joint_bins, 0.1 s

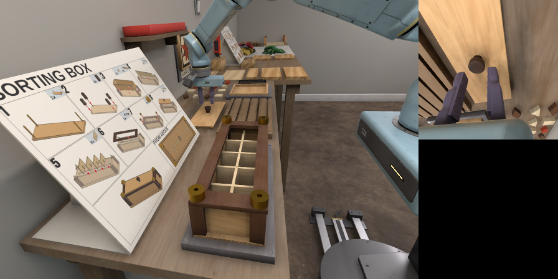R joints 4 61 -31 71 15 66 32, 664 -212 41, 1 1 -100, 100 -1 1, 29. Torso joints 528. Base. Camera 443 574 297, 23 -86 -46, -97 -22 -7

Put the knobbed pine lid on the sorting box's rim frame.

128 129 129 129 130 125 128 103 128 128 128 128
